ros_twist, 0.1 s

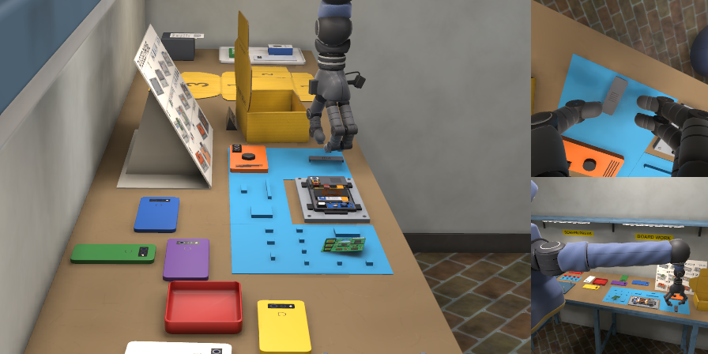R 784 -642 40, 0 1 -100, -58 81 1, 49, tips 0 -37 159, 15 35 161, -15 35 161. Base. Camera 514 1228 622, 20 -92 -33, -97 -22 3

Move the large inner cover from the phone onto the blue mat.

twist: {linear: {x: -0.026, y: 0.127, z: 0.010}, angular: {x: 0.01, y: -0.01, z: 1.90}}
gripper: {position: 0.049}
thumb: {thumb_x: 0.000, thumb_y: 0.000, thumb_z: 0.000}
index: {index_x: 0.000, index_y: 0.000, index_z: 0.000}
middle: {middle_x: 0.000, middle_y: 0.000, middle_z: 0.000}
cmd_vel: {linear: {x: 0.000, y: 0.000}, angular: {z: 0.00}}
